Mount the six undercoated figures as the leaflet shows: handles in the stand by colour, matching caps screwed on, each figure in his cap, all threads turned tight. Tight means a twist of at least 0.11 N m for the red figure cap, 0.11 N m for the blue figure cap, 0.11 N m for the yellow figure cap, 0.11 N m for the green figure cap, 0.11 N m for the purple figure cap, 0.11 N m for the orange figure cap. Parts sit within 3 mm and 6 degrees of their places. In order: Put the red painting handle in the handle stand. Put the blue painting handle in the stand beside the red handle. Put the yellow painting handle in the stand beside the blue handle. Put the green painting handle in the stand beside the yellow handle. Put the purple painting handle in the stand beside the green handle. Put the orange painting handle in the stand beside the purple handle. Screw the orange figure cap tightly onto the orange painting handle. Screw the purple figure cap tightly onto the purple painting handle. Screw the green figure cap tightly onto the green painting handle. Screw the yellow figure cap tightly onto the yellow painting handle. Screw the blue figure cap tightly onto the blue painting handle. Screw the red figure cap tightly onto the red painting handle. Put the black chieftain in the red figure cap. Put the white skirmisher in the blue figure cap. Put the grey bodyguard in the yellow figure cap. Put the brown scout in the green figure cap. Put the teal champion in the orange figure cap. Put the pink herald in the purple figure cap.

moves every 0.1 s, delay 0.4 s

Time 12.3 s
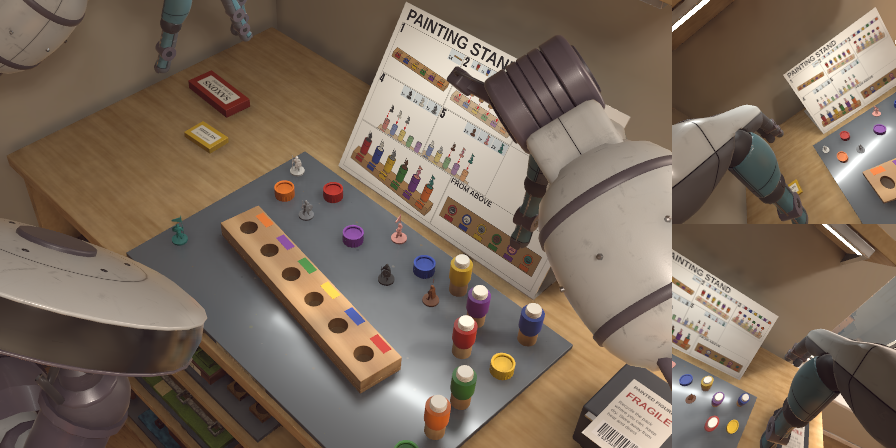C544 R563672433500600500577500564119t521486652i530630654m506630655e581657314 L450682532500600499423500436119t521514652i530370654m506370654e344698494

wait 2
R500501500 L500501500
Re500499499 Le498497498
hold
Re499495498 Le495493497
R500502500e499495498 Le495493497
Re499493497 Le494491496
Re499494497 Le494491496
Re499493497 Le493490495
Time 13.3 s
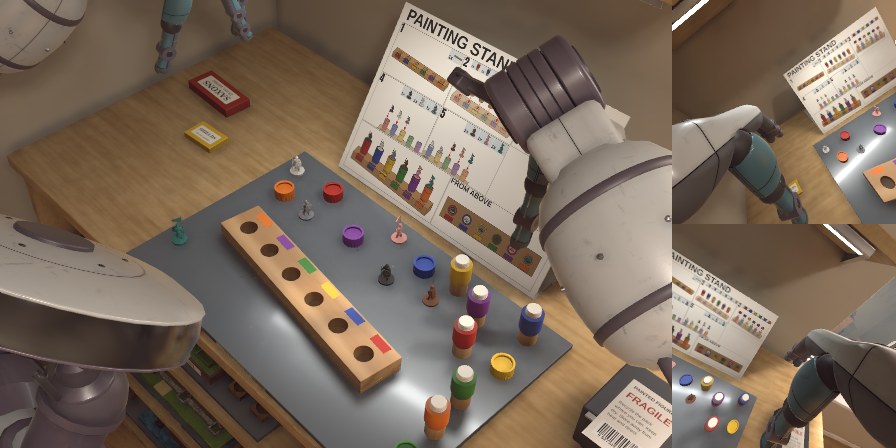C544 R563672434500600500577500564119t521486652i530630654m506630655e581656313 L450682532500600500423500436119t521514652i530370654m506370654e343698494

Re499492497 L500501500e493489495
Re499491496 Le493488494
Re499491496 Le493489494
Re499490496 Le493488494
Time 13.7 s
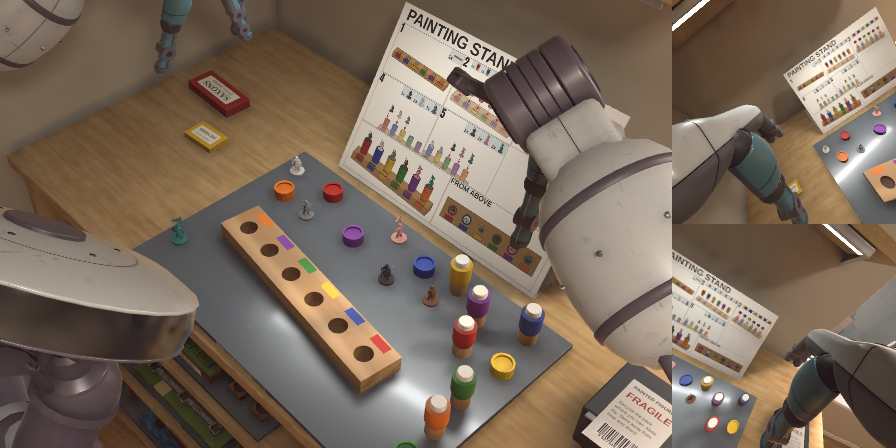C544 R563672434500600500577500564119t521486652i530630654m506630655e580654312 L450682532500600500423500436119t521513652i530370654m506370654e341694493

R500502500e499490496 L501501500e494488494
Re499489496 Le494488494
Re499487495 Le495489494
Re499487496 L500501500e495490494
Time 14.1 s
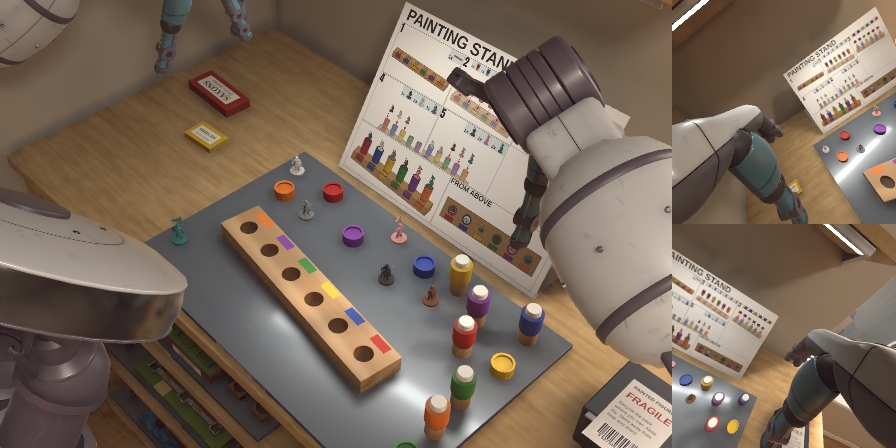C544 R563672434500600500577500564119t521486652i530630654m506630655e580650311 L450682532500600499423499436119t521514652i530370654m506370654e338690490

Re499487496 Le495490494
Re499488496 Le496490494
Re498488496 L500501500e497491494
R500501500e498487496 Le497491494
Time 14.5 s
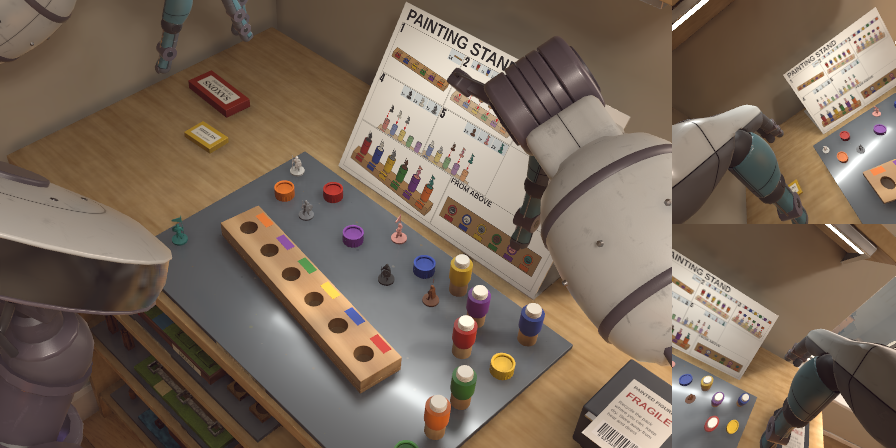C544 R563673433500600500577500564119t521486652i530630654m506630655e580646309 L450682532500600499423499436119t521514652i530370654m506370654e335685488

Re498488496 Le497491494
Re498488496 Le498491494
Re497487496 Le498491493
Re497484496 L500501500e498491493
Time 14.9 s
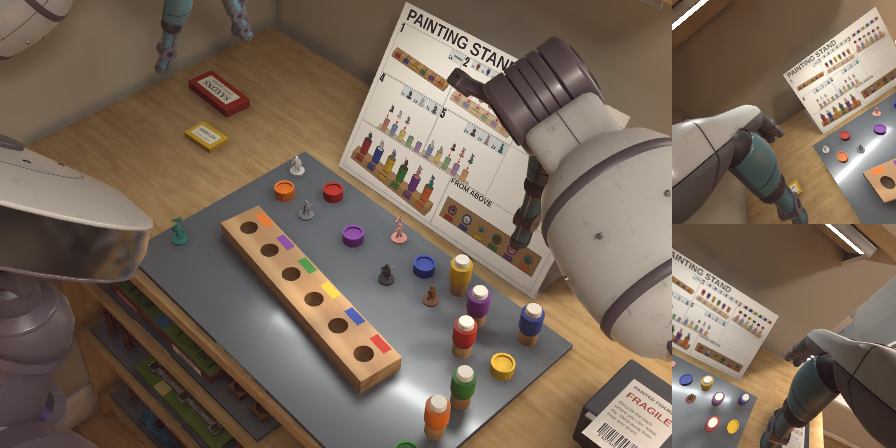C544 R563672434500600500576500564119t521486652i530630654m506630655e579640308 L450682532500600499423499436119t521514652i530370654m506370654e334681486

Re496485496 Le498490493
Re496485496 Le498490493
Re495484496 Le498490493
Re495485497 Le499490493
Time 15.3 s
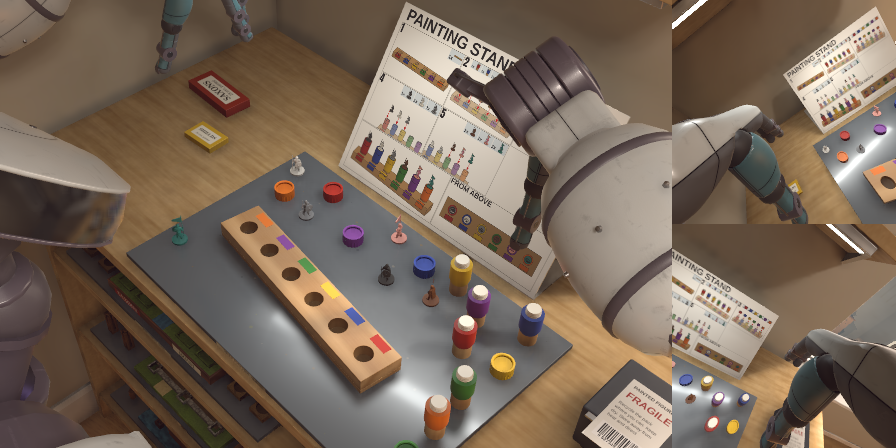C544 R563673434500600500577500564119t521486652i530630654m506630655e578635306 L450682532500600499423500436119t521513652i530370654m506370654e333678483

Re494485497 Le499490492
Re493482496 Le499488492
Re492481496 Le499488491
Re491480496 Le499488491
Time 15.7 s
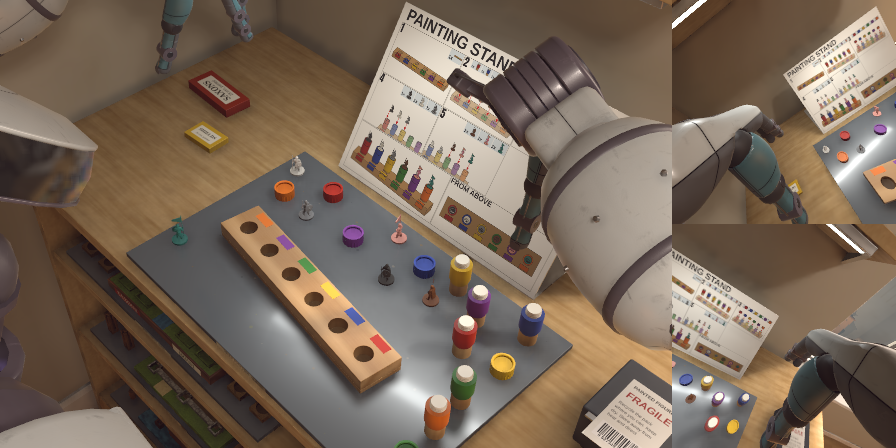C544 R563673434500600500576501564119t521486652i530630654m506630655e577629305 L450683532500600499423499436119t521514652i530370654m506370654e331674480

R500500500e490480497 L500500500e500489491
Re490481497 Le500490491
R500500500e491485497 L500499500e501492493
Re492488498 Le500493494
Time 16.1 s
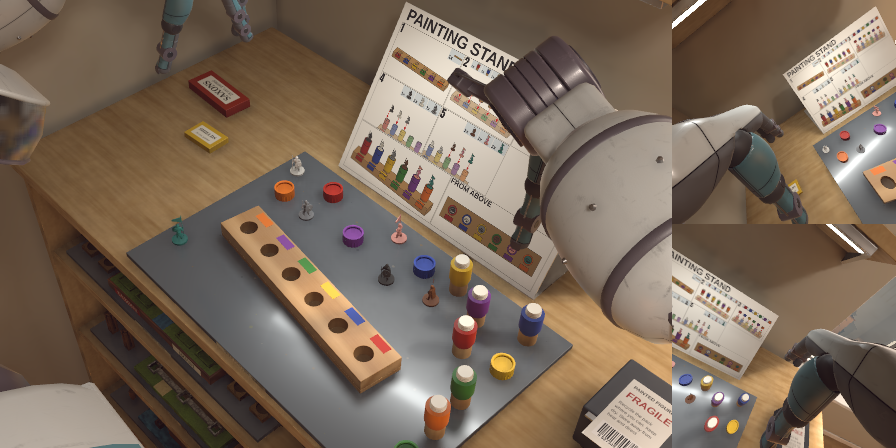C544 R563673433500600500577501564119t521486652i530630654m506630655e574622304 L450683532500600499423499436119t521514652i530370654m506370654e331669477

R500499499e493490498 Le500494495
Re494490498 L500499500e501495496
R500497500e494492498 L500498500e501496496
R500498500e495494499 L500498500e501497497
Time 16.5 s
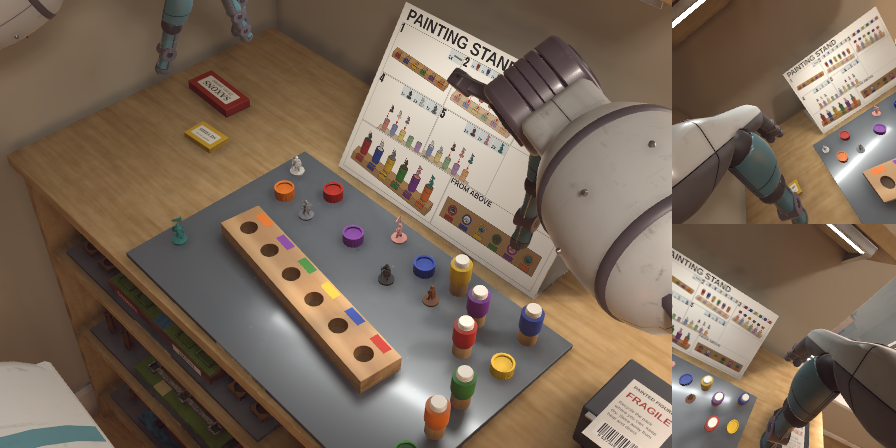C544 R563673434500600500577501564119t521486652i530630654m506630655e570614303 L450683532500600499423499437119t521514652i530370654m506370654e331665473

Re497495499
hold
L500499500
hold
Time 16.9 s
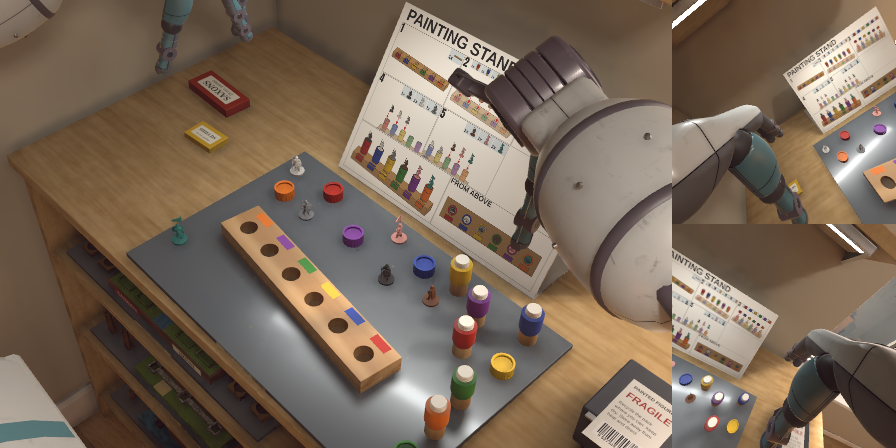C544 R563673433499600499577501564119t521486652i530630654m506630655e567610302 L450683532500600499423499436119t521514652i530370654m506370654e331663471

hold
hold
hold
hold
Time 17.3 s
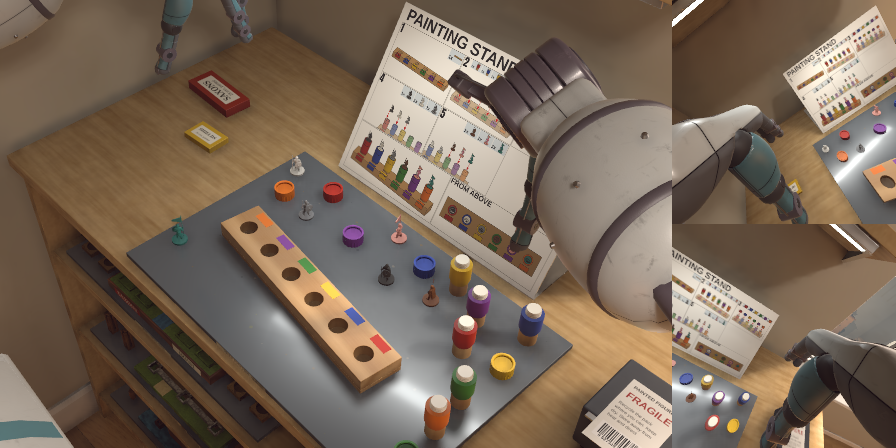C544 R563673433499600499577501564119t521486652i530630654m506630655e567610302 L450683532500600499423499436119t521514652i530370654m506370654e331663471

Li501500500m501500500
Li503500500m502500500
Li503500500m503500500
hold
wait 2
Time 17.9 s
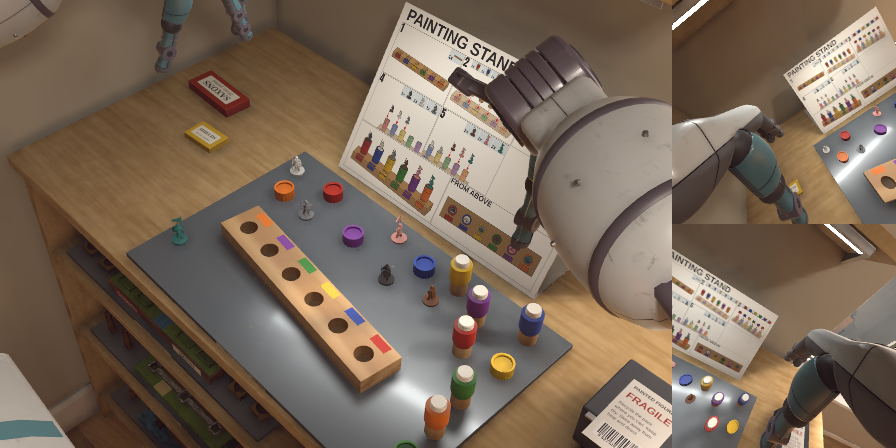C544 R563672433500600500577500564119t521486652i530630654m506630655e567609302 L450682532500600499423499436119t521514652i531371654m506370654e331663471

hold
R502496496 L505496495500501500500i501503501m500501500
R505492491500501499500 L511494489500502500500t500496501i501507501m500504500
R512484481502502498500 L521495478500504500500t500493501i500510501m500508500
R518478473503503497500 L530500470500505500500t500490501i500510500m500510500
R521473466503503497500e499489461 L537504462500506500500t500490500i500509499m500510500
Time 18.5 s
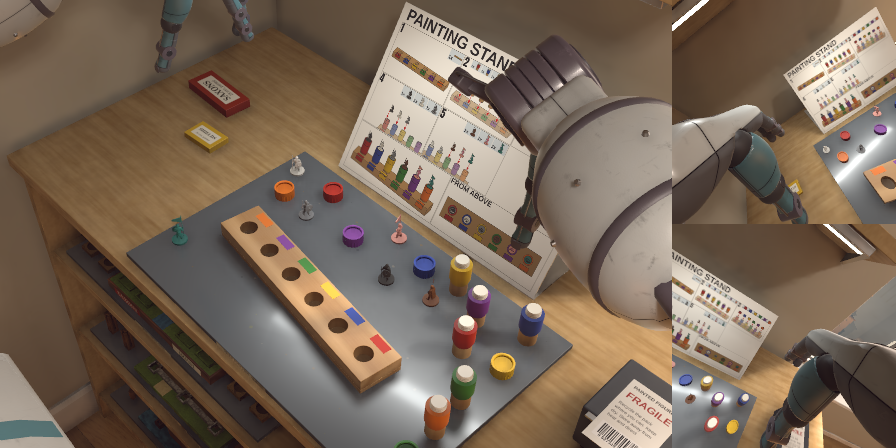C544 R563672433500600500577500564119t521486652i530630654m506630655e567609302 L450682532500600499423499436119t521514652i533371654m509370654e331663471

R521471464503503497500e498487460 L541506460500506500500t500490500i500510500m500510500
R520469464503504497500e497488458 L542509459500507500500t500490500i500510500m500510500
R517474465503504498500e496493461 L541514459500507500500t500490500i500510500m500511500
R513476471503503498500e496494466 L541512459500507500500t500489500i500510500m500511500
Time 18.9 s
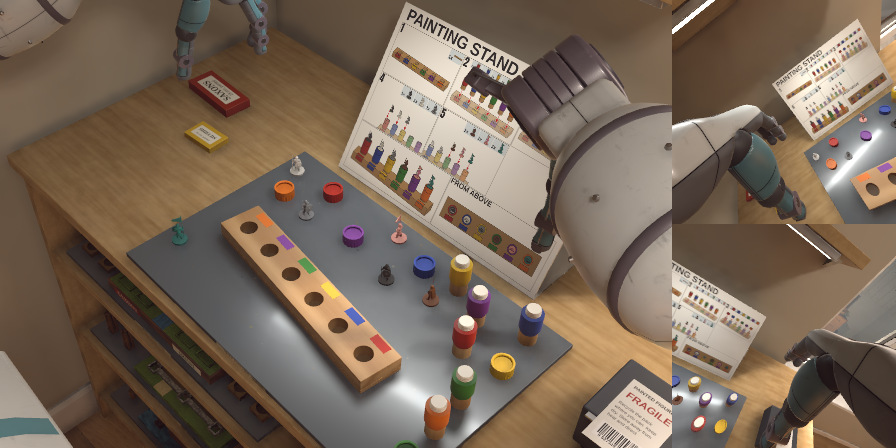C544 R569665425503600502578496562119t521486652i530630654m506630655e567608294 L459681523500600499419500441102t522504653i534384655m509380654e336665472

R510480477502502498500e496494474 L541512460500507500500t500489500i500505500m500510500
R505490484501501499500 L541515459500507500500t500496500i500504500m500505500
R504493491 L541514460500507500500t500497500m500503500
R502497497500501500500 L540515460500506500500t499500500i500501500
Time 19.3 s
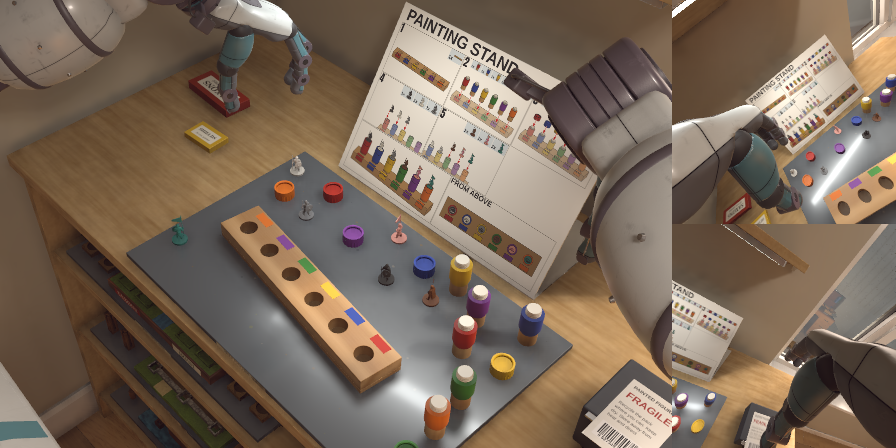C544 R577654411507600507581490558119t521486652i530630654m506630655e566604277 L476685506500600500414500449076t522491653i534397655m509393654e348672472

R501499499 L540517461500506500500t500494500i500504500m500504500
L540517461500507499500t500498500i500501500m500501500
L540517461500507499500t500496500i500502500m500502500
L539519460500506499500t500501500i500498500m500499500
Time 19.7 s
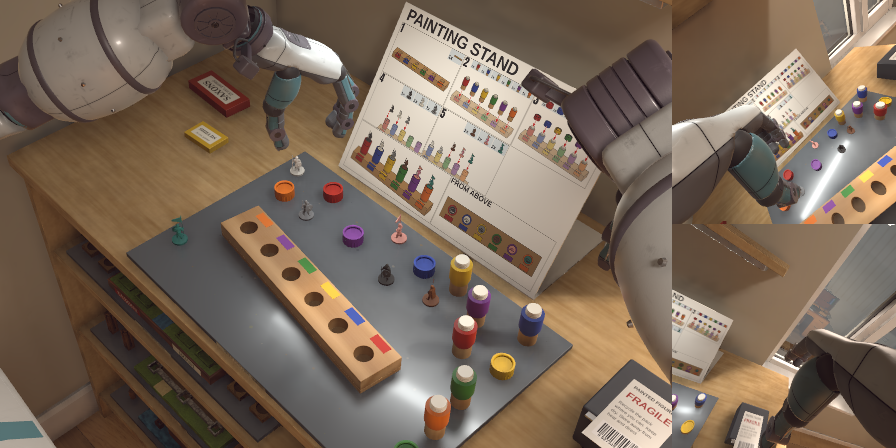C544 R579649405509599509582488556119t521486652i530630654m506630655e564602269 L492691489499600500409499457063t522484653i533402655m509401655e362680471

L540520460500506500500
L539521461500506500500
L539522462500506499500
L538524462500506499500
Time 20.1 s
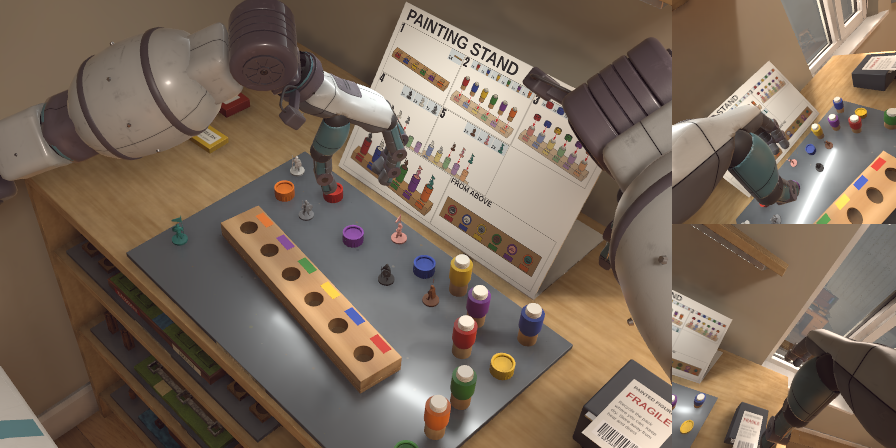C544 R579649405509599508582488556119t521486652i530630654m506630655e564602269 L508698473499600500406499466057t521481653i533404655m509403654e377687467

L537526462500506499500
L536527464500506499500
L533527467500505500500
L526524473500504500500
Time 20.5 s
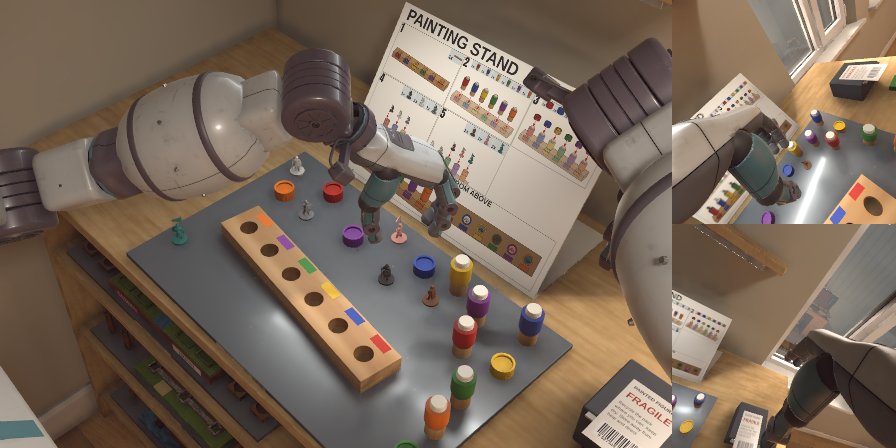C544 R579649405509599508582488556119t521486652i530630654m506630655e564602269 L524707457499600500403499474060t521482653i534402655m509402655e391693461

L519520480500503499500
L512515488
L507509494
L502504498
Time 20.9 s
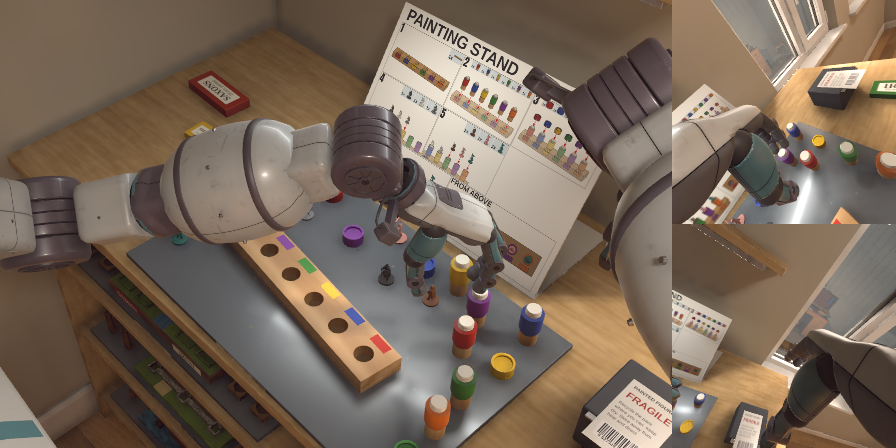C544 R579649405509599508582488556119t521486652i530630654m506630655e564602269 L538717442499600500402499481060t521482653i534402655m509402655e404698453

hold
hold
hold
hold
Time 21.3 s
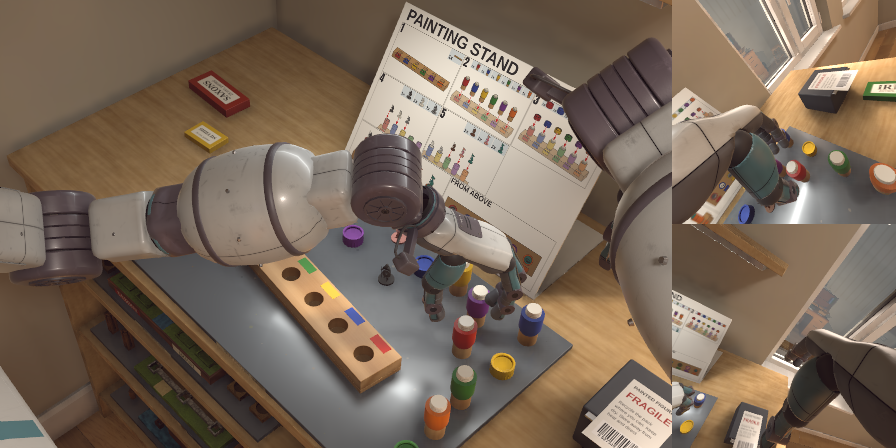C544 R579649405509599508582488556119t521486652i530630654m506630655e564602269 L543723438499600500401499483060t521482653i534402655m509402655e408700449

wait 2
L500507499t500496500i500503500m500504500
L501514499t500493500i500507500m500507500
L500520499t500490500i500510500m500510500
L500518500t500489500i500511500m500510500
L500515500t500490500i500511500m500510500
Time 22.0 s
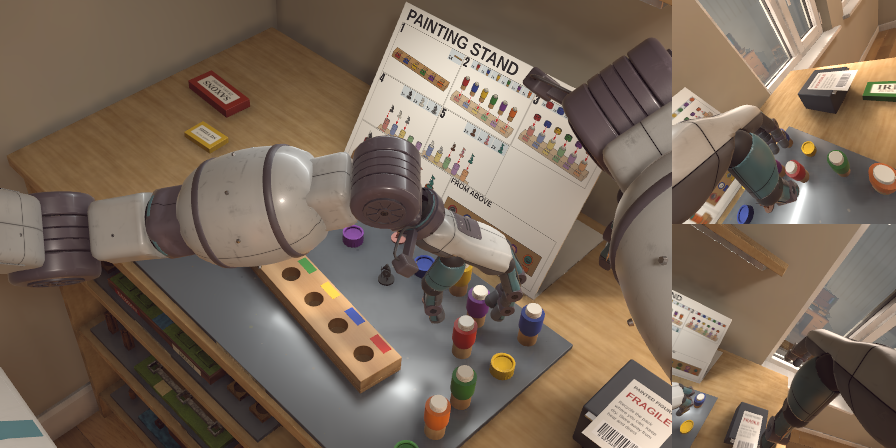C544 R579649405509599508582488556119t521486652i530630654m506630655e564602269 L543723437500600500401500483059t521482653i534402655m509402655e408700448

L500511500t500490500i500511500m500511500
L500506500t500490500i500505500m500505500
Lt500501500i500501500m500501500
Lt500496498i499503499m500502498
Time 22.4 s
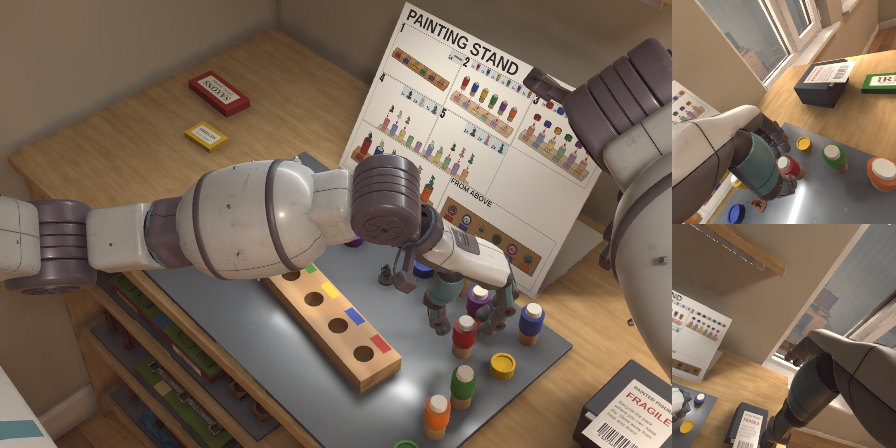C544 R579649405509599508582488556119t521486652i530630654m506630655e564602269 L543730437500600500401500483036t521470653i534414655m509414655e407702447

Lt501489496i499507498m500506497
L500501501t502484495i499508497m500507497
L500499501
L498493500i499508498m500508498
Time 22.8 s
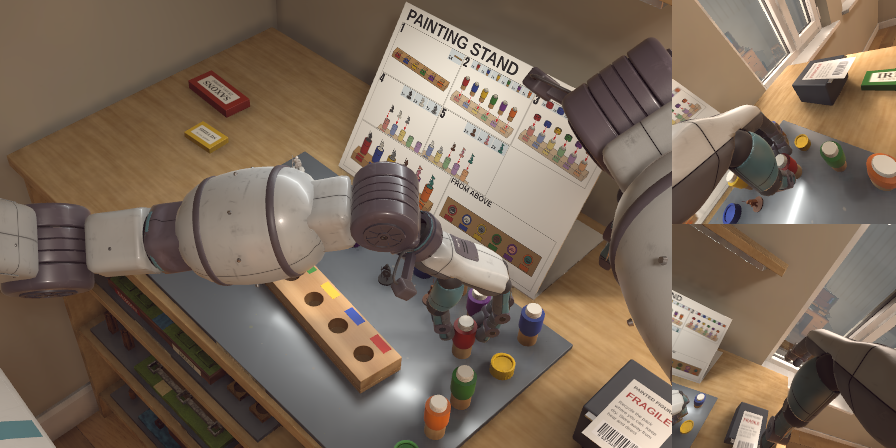C544 R579649405509599508582488556119t521486652i530630654m506630655e564602269 L543732437500600500401500483026t521466654i534420655m509419655e406703446

L496485499
L487476497
L475473495
R499500500 L461476493
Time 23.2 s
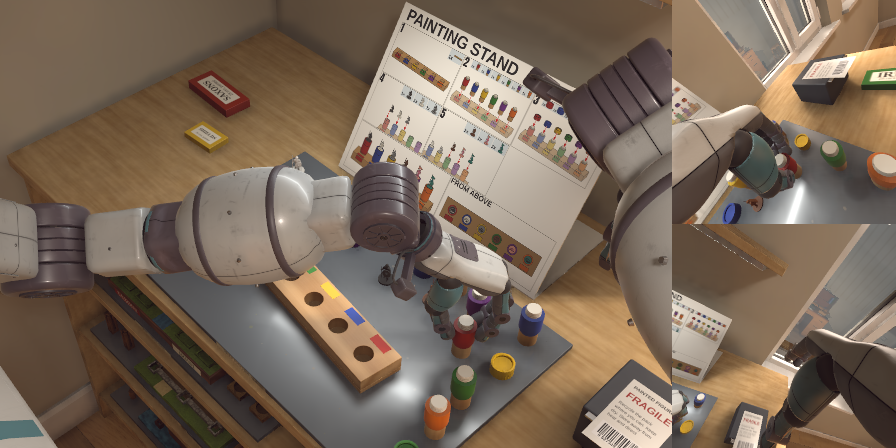C544 R579649405509599508582488556119t521486652i530630654m506630655e564602269 L543732437500600500401500483023t522464653i534421654m509420654e406703446

L452482492
L448490491
L449496491
L458503492
